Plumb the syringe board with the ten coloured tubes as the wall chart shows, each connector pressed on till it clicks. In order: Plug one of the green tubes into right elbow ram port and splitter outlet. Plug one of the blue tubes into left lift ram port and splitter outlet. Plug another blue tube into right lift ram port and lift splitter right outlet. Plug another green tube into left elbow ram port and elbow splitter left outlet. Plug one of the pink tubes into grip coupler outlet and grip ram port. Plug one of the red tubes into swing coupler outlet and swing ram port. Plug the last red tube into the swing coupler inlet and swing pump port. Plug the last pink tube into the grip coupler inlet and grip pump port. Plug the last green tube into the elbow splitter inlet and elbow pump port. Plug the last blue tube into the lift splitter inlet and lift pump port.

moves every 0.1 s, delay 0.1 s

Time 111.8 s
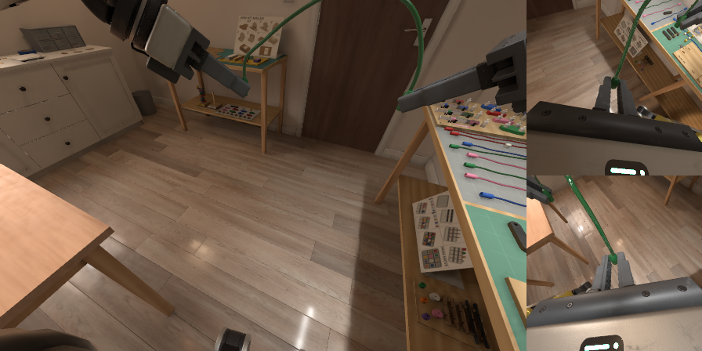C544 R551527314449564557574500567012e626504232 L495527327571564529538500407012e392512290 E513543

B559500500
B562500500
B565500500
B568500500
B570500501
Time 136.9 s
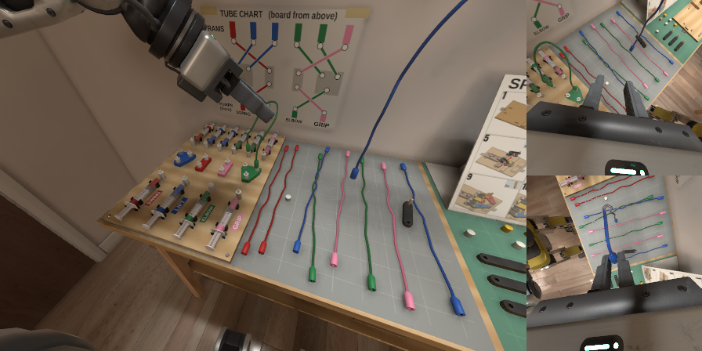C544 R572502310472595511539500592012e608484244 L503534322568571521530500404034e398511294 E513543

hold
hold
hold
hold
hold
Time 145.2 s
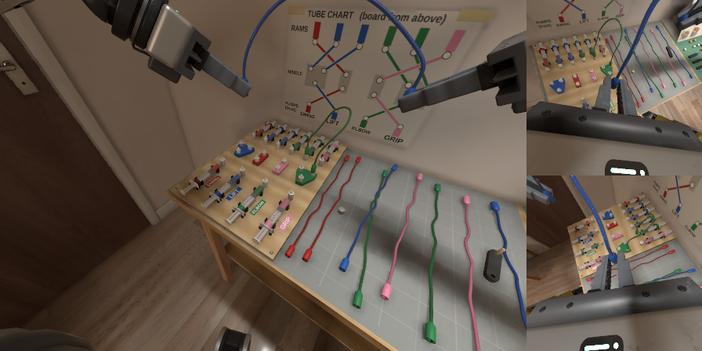C544 R550527317450564558576500565012e623501231 L495527329571564528537500407012e392514288 E513543

R474501544498512499500 L494501526500505500500
R473500548499514499500 L493501528500504500500
R472500549500513500500e455466540 L493501530500504500500
R470502549500512500500 L493502532500504500500
R468507551501512500500 L493507537500504500500
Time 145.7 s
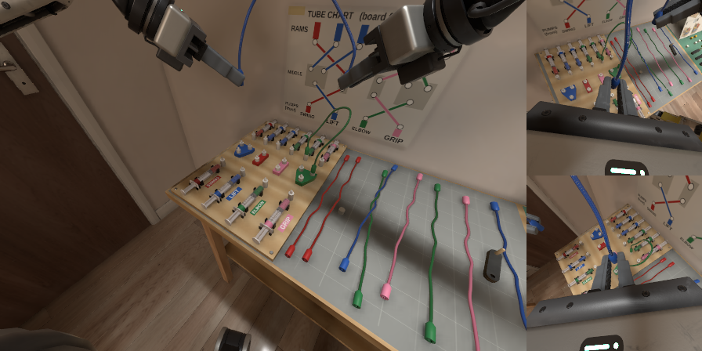C544 R535528342465566566588500547012e602483253 L492528344573565521528500404012e395516293 E513543

R466513553501512500500 L493514541501504500500
R465519555501511500500 L493521544501504500500
R464524556501511500500 L492525545500504500500
R465529554501511500500 L492529544500504500500
R467532550501510500500 L493532541501503500500
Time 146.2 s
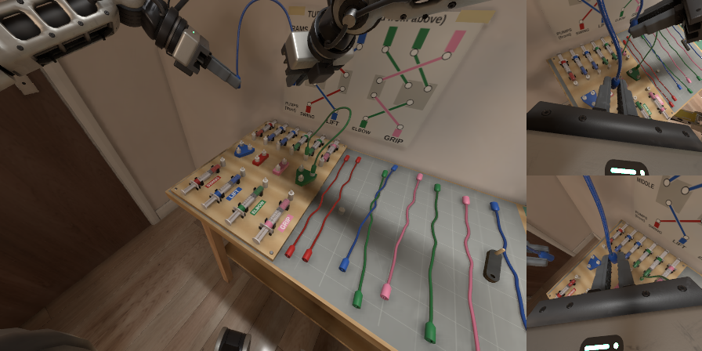C544 R516539371479566572596500527012e571487277 L488539368575565515520500402012e405521303 E513543

R472534542502508500500 L494535535501502500500e519511514
R477536534501507500500e465546525 L495536528500502500500
R485538522501505500500e481545520 L497537519
R493542513e491538514 L499541511
R498545506e499533510 L499545504501500500500
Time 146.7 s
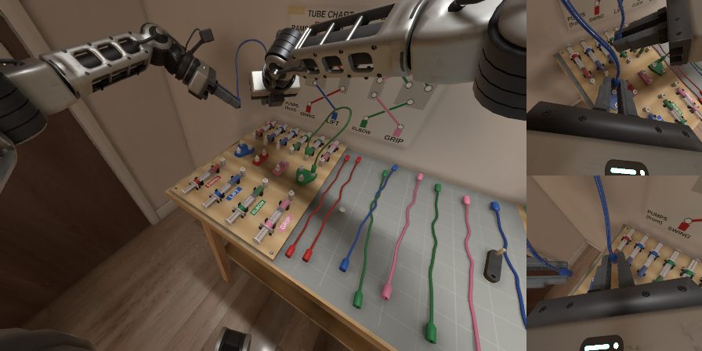C544 R505560387487565575598500517012e554509289 L486560381576564513517500401012e413529309 E513543

R500547502e502530507 L499545501
R501537500e501522505 L499536500
R500523499e501515503 L500523500
R500510499e501509502 L500510500
hold
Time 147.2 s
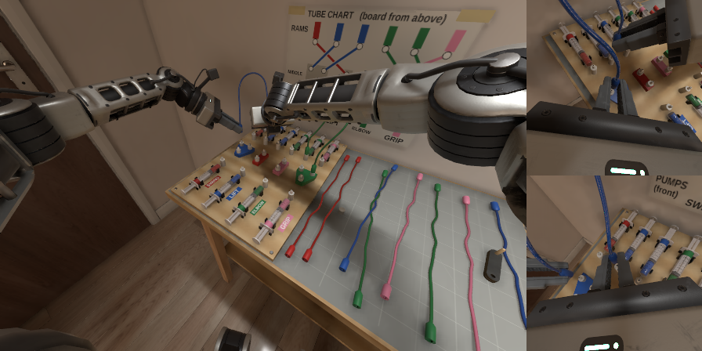C544 R505576387487565575599500517012e555520292 L485576381576564513517500401012e413536309 E513543

hold
hold
R500508499 L500508499500500498500
R500516499 L500516498500500496500
R499515499e501512502 L499515499
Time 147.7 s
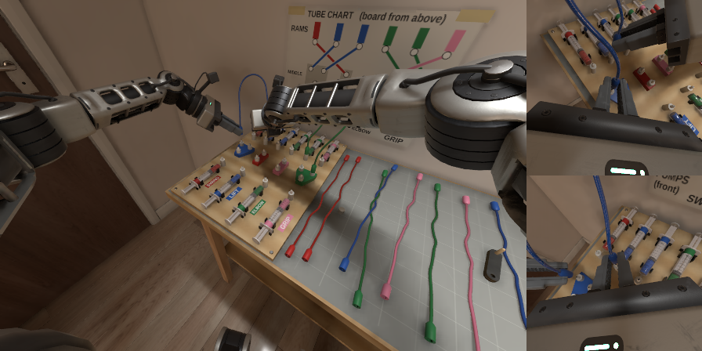C544 R505580387487565575599500517012e555522292 L485579381577562513517500401012e413539308 E513543

R499508500e502510501 L500508500
R501506500e501507501 L501506500
R500508500 L501508499
R500510500 L500510500
R500512500 L499513500
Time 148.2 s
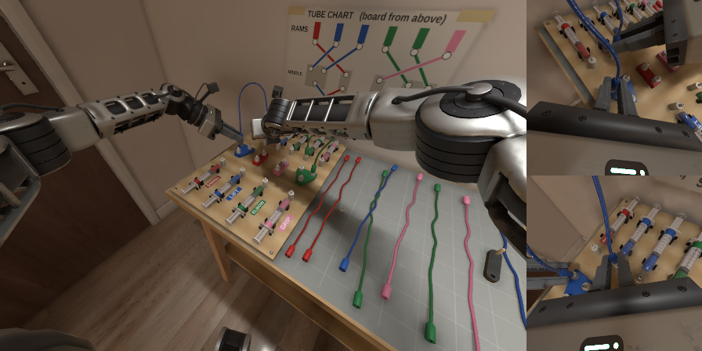C544 R504584388487565575599500517012e555527293 L485583381578561513517500401012e413541308 E513543

R500517499 L499517500
R500519499 L499521500
R500518498 L499520500
L499516499
hold
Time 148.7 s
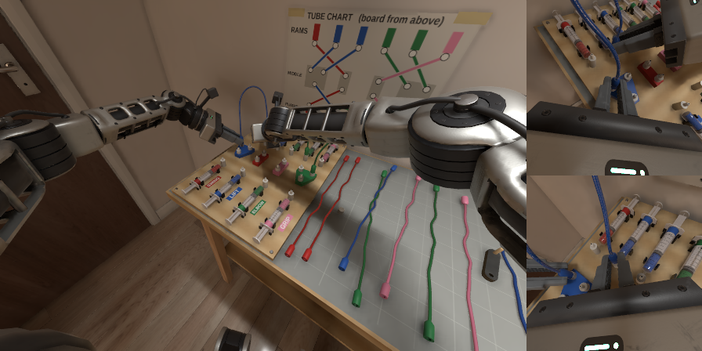C543 R504586388487563577598500517012e555529294 L485585382579559515517501402012e414543309 E513543

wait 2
R501508499 L500508499
R501502500496500500510 L500502499498501503510
R501501500497500500509 L500500499499501502509
R500500500 L500498500500500501500
hold
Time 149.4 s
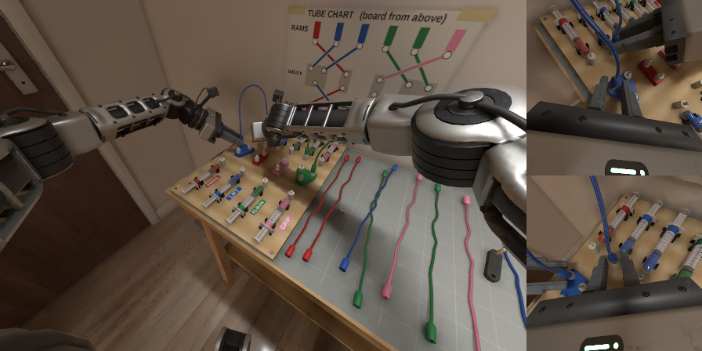C544 R505586387487565575598500517021e555528293 L485585381578561513517500401021e413542308 E513543

R500498498 L499499500
R502494493 L494494499
R503487487 L487487498
R503477486 L485477498
R502469487 L486469498
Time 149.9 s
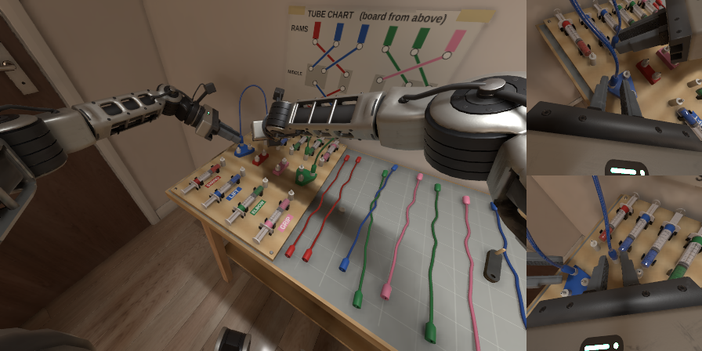C544 R505582384487565575598500517021e560521292 L482581380578561513517500401021e410539306 E513543

R502459489 L490459497
R501451490 L494451495
R501447490e507467490 L498447492
R501447489 L500448490
R501449489 L501450489
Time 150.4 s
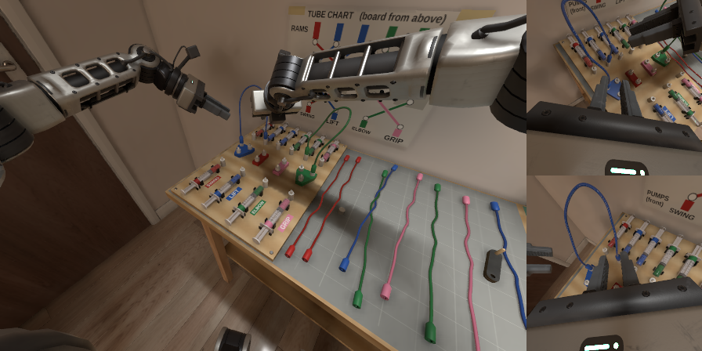C544 R506557378487565575598500517021e565505287 L478556377578561513517500401021e406529304 E513543

R500453490 L501453490
R500459492 L501459491e500481498
R500467494 L502468493e500484497
R500481497 L502482496
hold
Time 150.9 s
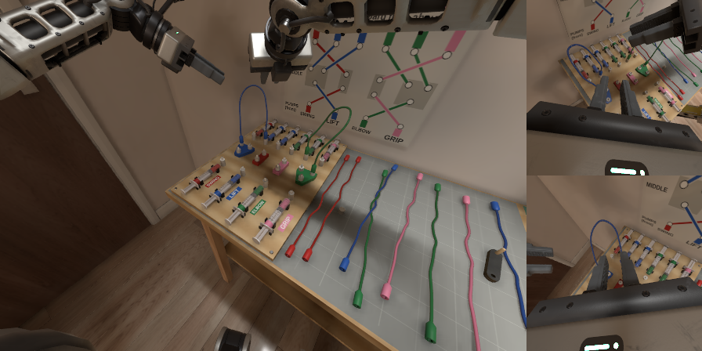C544 R506534373487565575598500517021e567496283 L478534373578561514517500401021e405521303 E513543

hold
hold
B500500499
B500500495
B500500486
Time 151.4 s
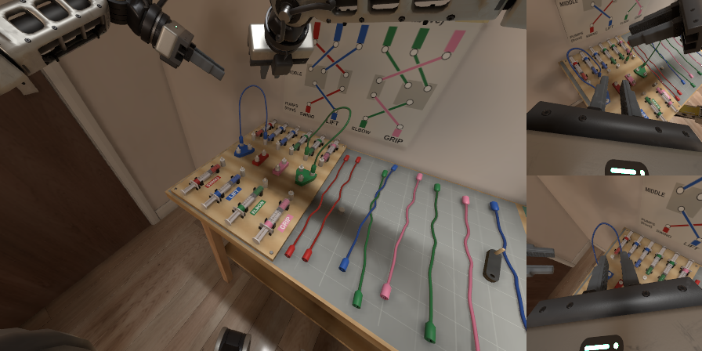C544 R506534373487565575598500517021e567496283 L479534373578561513517500401021e405521302 E513543

L500500500 B500500475
R502500500500501500500 L501500500 B500500465
B500500456
L501500500 B500500447
R501500500 B500500439
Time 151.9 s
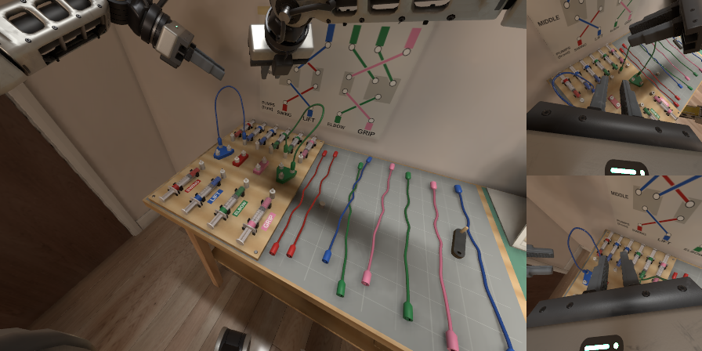C544 R507534373487565575599500516021e567496283 L479534373578561513517500401021e406521303 E513543

L501500500 B500500433
B500500428
B500500425
R501500499 L501500500 B500500422
B500500420
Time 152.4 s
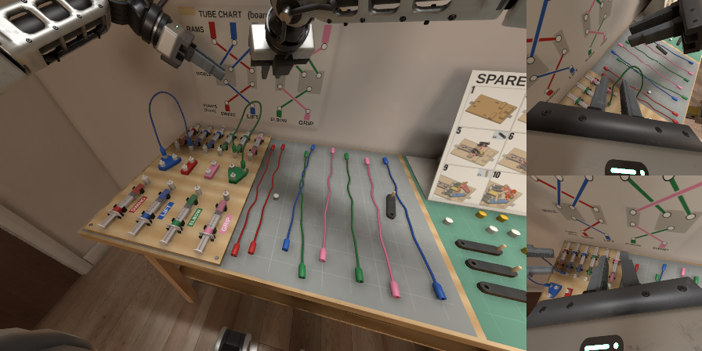C544 R507534373487565575599500517021e567496283 L479534373578561513517500401021e406521303 E513543

B500500420
B500500422
B500500425
B500500429
B500500435
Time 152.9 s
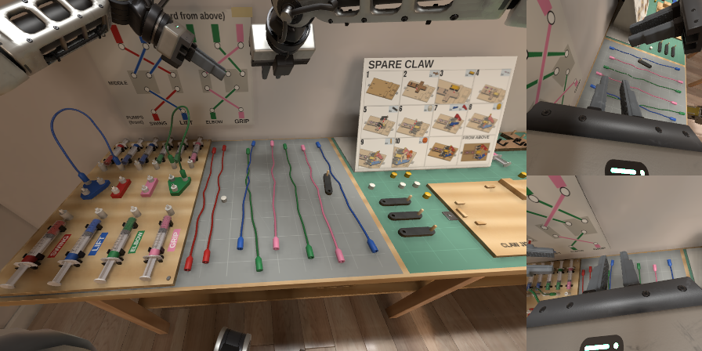C544 R507534373487565575599500517021e567496283 L479534373578561513517500401021e406521303 E513543

R499500500 L499500500 B500500442
B500500449
B500500458
R499500500 L499500500 B500500467
B500500477
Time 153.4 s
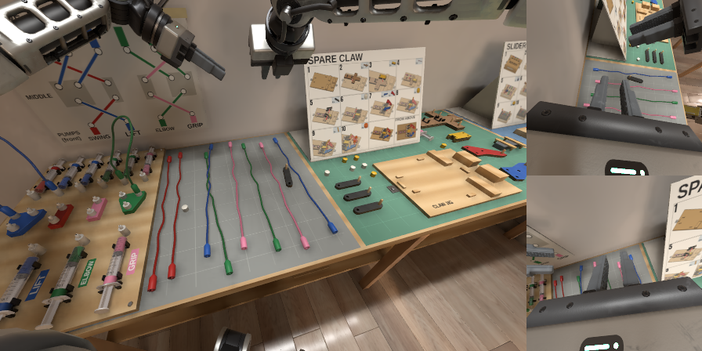C544 R507534373487565575599500517021e567496283 L479534373578561513517500401021e405521303 E513543

L498500500 B500500487
R498500500
hold
hold
hold
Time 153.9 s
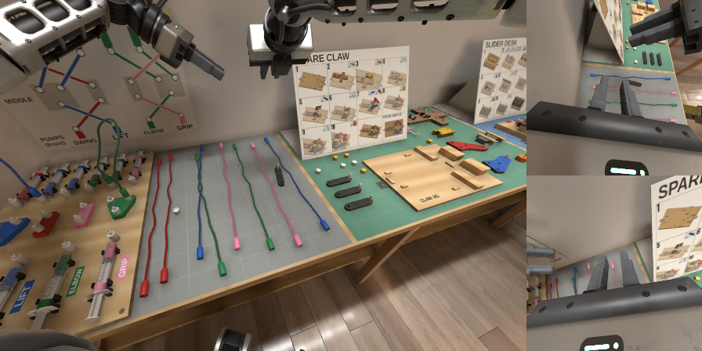C544 R506534373487565575599500517021e567496283 L479534373578561513517500401021e405521303 E513543

hold
R509505488493500499500 L502505504507505506500
R518511476486501499500 L504511508514510512500
R525514468482501499500 L507514510518514517500
R527517463479501498500 L506516512520515519500
R530518459476501497500 L507518514522516520500
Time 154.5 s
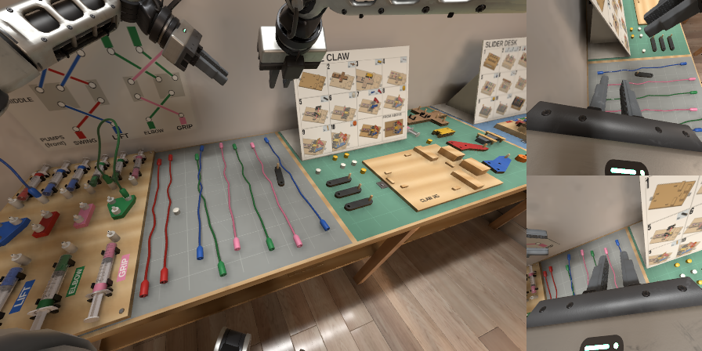C544 R514539362489580560599502515021e575496281 L480539376568572516499523403021e412519306 E513543

R532520457475501497500 L508519514524518522500
R532521456474501497500 L509520514525519523500
R532522455473501497500 L511521515525519523500
R529524456473501498500 L512522515525518522500
R526526456474501498500 L515523515523518522500
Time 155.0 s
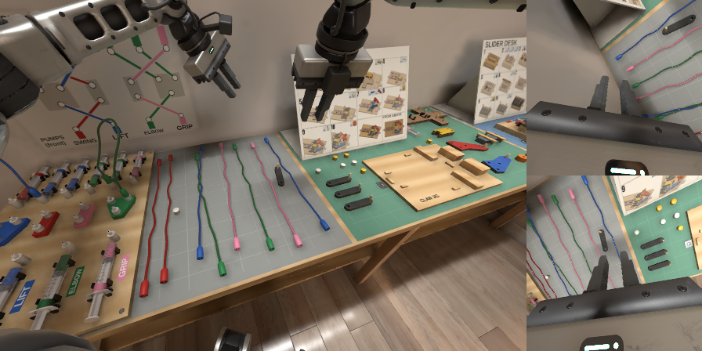C544 R531550339494598518599504512021e587499278 L485550384543584533452552429021e419518310 E513543

R519529453474501497500 L523527518519519525500e531496511
R512533449474501496500 L531532521515520528500
R505537449475501496500e502515506 L536535522512519528500
R500538454476501496500 L535538521511518528500
R498537468478501496500 L524537515509517525500
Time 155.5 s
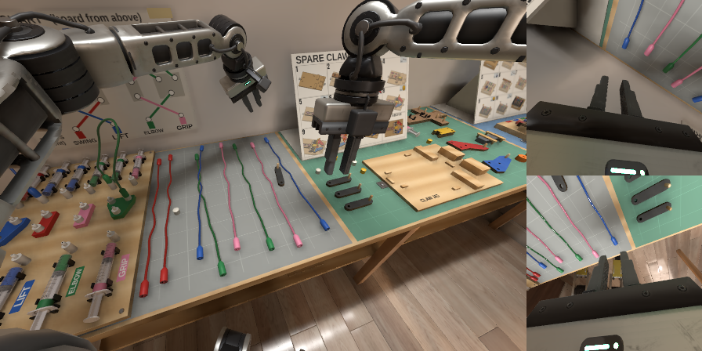C544 R537569310500595467600503508021e590507280 L502569396513586550408529474021e444519316 E513543

R499534484481501497500 L511534508507514522500
R499529493485500497500 L503530504505511519500
R500524497488500498500 L502524502503509515500
R501514499493500499500 L501514501501505508500
R500505500
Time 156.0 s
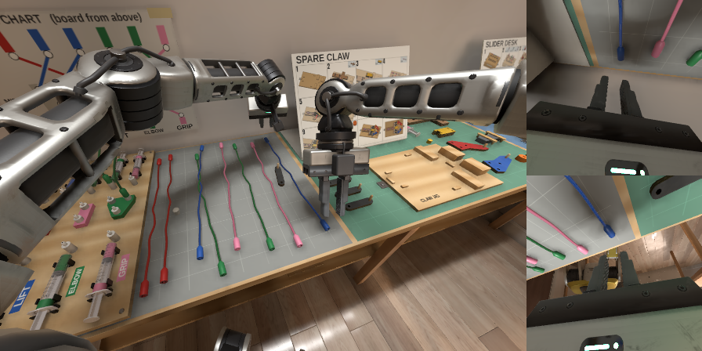C544 R537583306504583444600500507021e584519286 L505583398498583556400501495021e456526317 E513543

L500500499500500500500
hold
R500501500500501500507 L500501500501500500507
R499509502496501499500 L500509497504499500500
R498517504492502499500 L501517493507499500500
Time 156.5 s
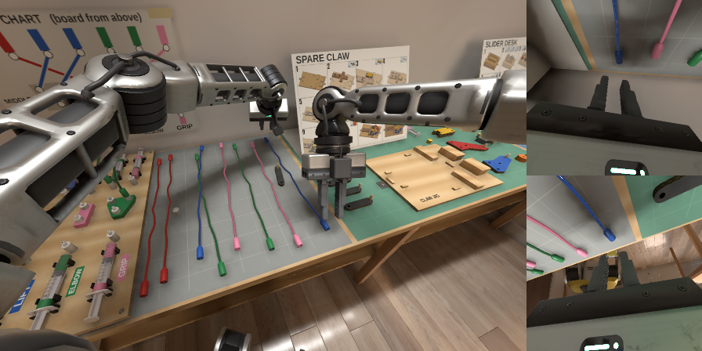C544 R537583306503582443600500507028e583521287 L506583398497582557400500495028e456526317 E513543

R498519504493502499500 L501520492507499501500
R499516502496501500500 L501517494505499500500
R499513501498500500500 L501513497
R500510501 L500510500
R500507500 L500507501
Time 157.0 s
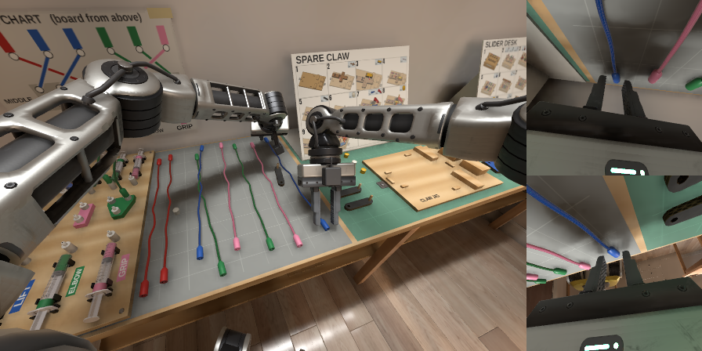C544 R536592307503576436600500505028e578528290 L506592395496577564400500494028e454528317 E513543

R500506500 L500505500
L500503499
hold
hold
R500503500501500500472 L500501500500500501472
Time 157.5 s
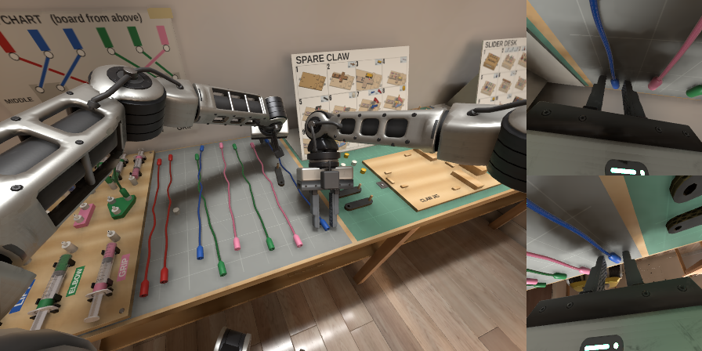C544 R536594307503576436600500505028e578529290 L506594395496577564400500494028e454529317 E513543

hold
hold
hold
hold
hold
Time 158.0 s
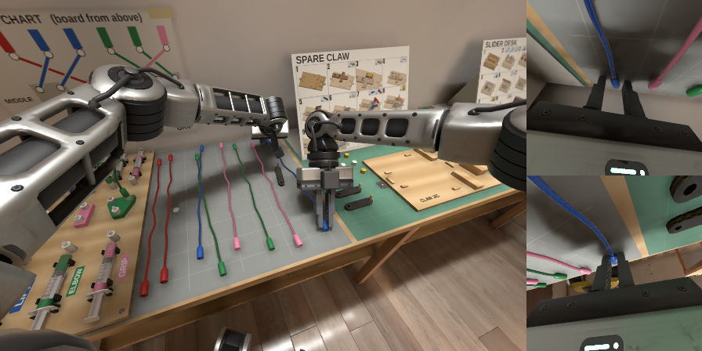C544 R536594307503577436600500505012e578529290 L506594395496576564400500494027e455529317 E513543

hold
hold
hold
hold
R500492502503500501500 L499490499499497496500
R500480504506500502500 L498478496499495491500
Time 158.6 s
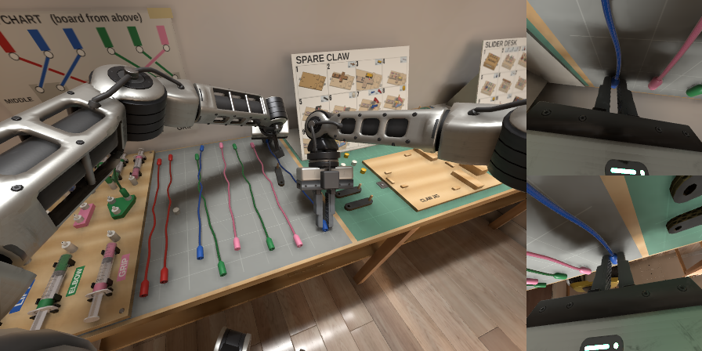C544 R536593307503578437600500505012e579527289 L506593394496577564400502492012e454528317 E513543

R500469507508500503500 L497467495500493488500
R499465508509499503500 L496464494499491487500
R499462512511499503500 L494461495498490485500
R499459516513499504500e508470490 L489458494498489483500
R500455524516499505500 L479454491496486479500
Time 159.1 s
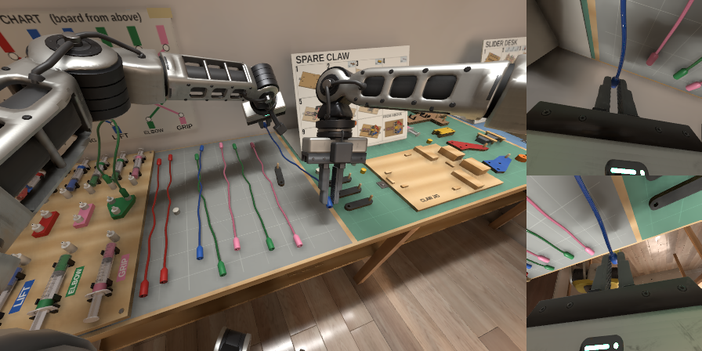C544 R536573313499589454600505507012e584514285 L503573392506578562407527475012e441518316 E513543

R500451532519498505500 L470451488494483475500
R499451538521498505500 L465451486494481473500
R495454541522498506500 L464454485493481472500
R489462542522498505500 L468463485491481472500
R482471542523498504500 L473472486488480472500
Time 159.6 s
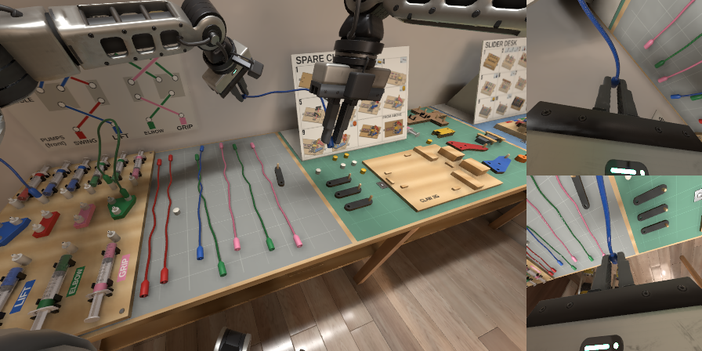C544 R534549334490599490598511514012e583502282 L485548384525578558445560443012e415513307 E513543

R475477545524497504500 L476478486486479472500e471501483
R471480548525497504500 L478480485485479471500e473503483
R469483549525497504500 L481483484484480472500e475505483
R470485548524498504500 L483486485485481474500e478506484
R474488543521498503500 L487487488487484477500e481506485
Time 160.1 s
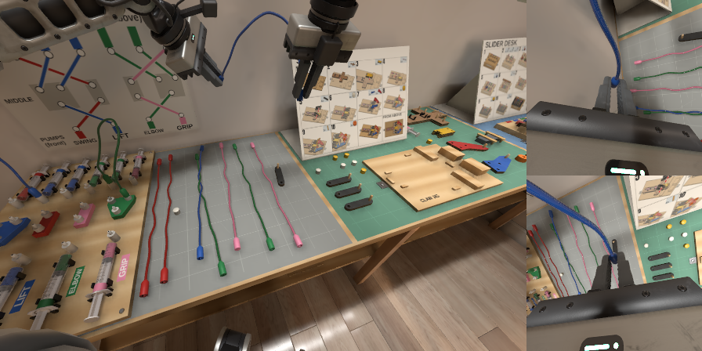C544 R519538359483593533597510523012e571499284 L474537376545574550505554416012e401515298 E513543

R478490534517499502500 L490490490490487481500
R487495519510499502500 L494494494494493489500
R496500506
hold
hold
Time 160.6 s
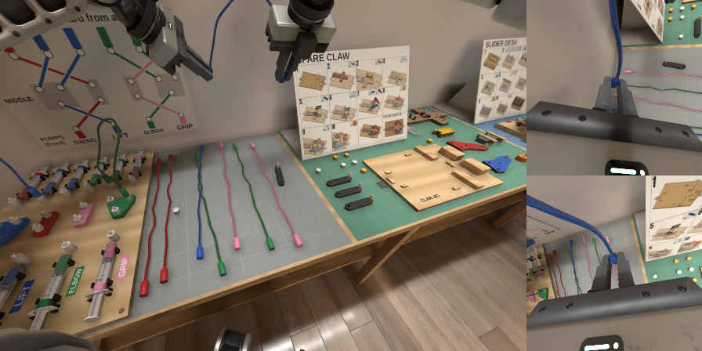C544 R513535368480586547596508526012e567500285 L471534373552571548524542413012e397517295 E513543

hold
R500500500
B500500503
B500500511
B500500522
R499500500 L499500500500499500500 B500500533
